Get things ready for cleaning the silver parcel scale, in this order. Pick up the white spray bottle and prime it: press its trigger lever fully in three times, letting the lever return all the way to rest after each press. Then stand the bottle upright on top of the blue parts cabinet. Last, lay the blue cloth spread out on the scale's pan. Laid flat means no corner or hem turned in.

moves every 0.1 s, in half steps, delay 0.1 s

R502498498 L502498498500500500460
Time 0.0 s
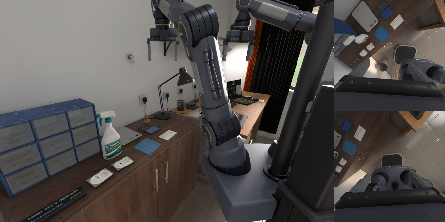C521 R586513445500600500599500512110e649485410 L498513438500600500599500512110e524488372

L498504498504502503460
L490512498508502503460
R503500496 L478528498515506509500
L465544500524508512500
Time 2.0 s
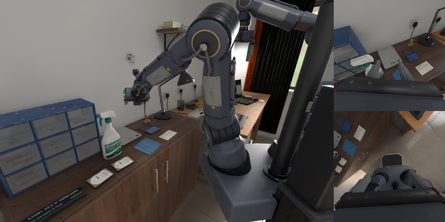C521 R586513445500600500599500512110e649485410 L456568437454556569587512548051e525495343

L470546487517464505500
L470544487517464505500
L470542485515464505500
L472540483513464506500
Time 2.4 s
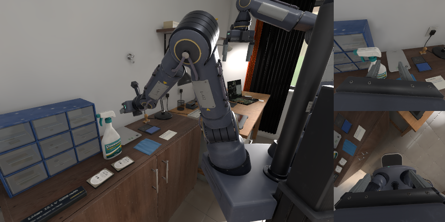C521 R586513445500600500599500512110e649485410 L450576435438548563574508567051e517498345

L474536484513462508500
L476536484513462508500
L477536482511462506500
L477536482511464506500
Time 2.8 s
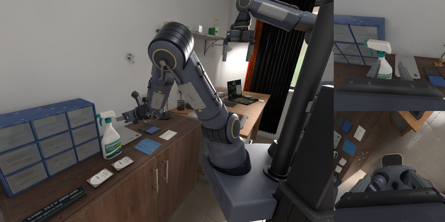C521 R586513445500600500599500512110e649485410 L444585431420538546551503586051e501505353

L482530485507470505500
L489522490506480503500
L497510493504488503500
hold
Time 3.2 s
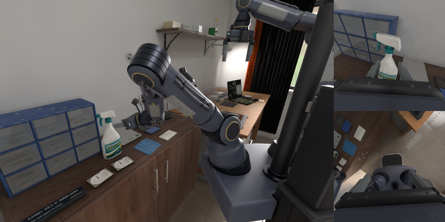C521 R586513445500600500599500512110e649485410 L441591429412534534536500593051e490514355

hold
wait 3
L502496498
L503494496
hold
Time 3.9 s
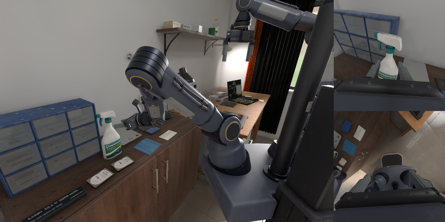C521 R586513445500600500599500512110e649485410 L441591429412534534536500593051e490515355

hold
hold
L493502503
L483506507
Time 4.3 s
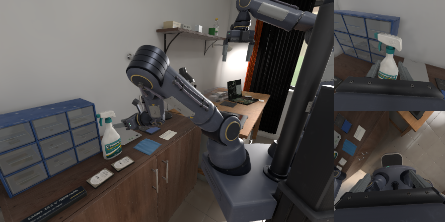C521 R586513445500600500599500512110e649485410 L441590429412534534536500593051e491514355

L465512513
L455516517
L446518519
L446518521
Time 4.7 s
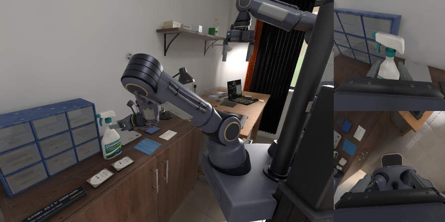C521 R586513445500600500599500512110e649485410 L433593432412534534536500593051e487519355

L455516517
L465512513
L478506509
L489502504
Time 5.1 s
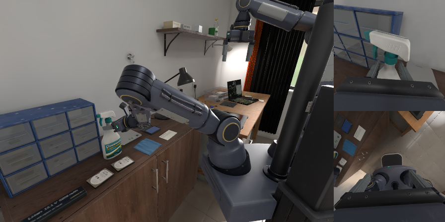C521 R586513445500600500599500512110e649485410 L424597436412534534536500593051e482526357

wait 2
L502498498
L502498498500500500460
L502498498500500500460
L502496498500500500460
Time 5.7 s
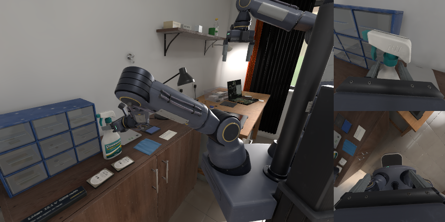C521 R586513445500600500599500512110e649485410 L423597436412534534536500593051e481527357

L502496498500500500460
L502498498500500500468
hold
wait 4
R498500502501496504500 L505486497
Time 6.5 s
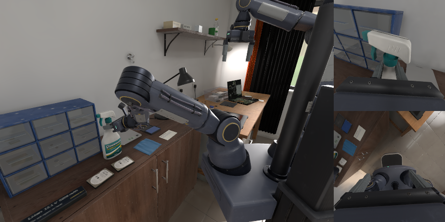C521 R586513445500600500599500512110e649485410 L423597436412534534536500593031e481527357

R493502507503492509500 L511474496500502500500
R484504514506484515500 L520454503500508500500
R478506521507478519500 L528442515500516502500
R471508526508474524500 L533440532502526502500
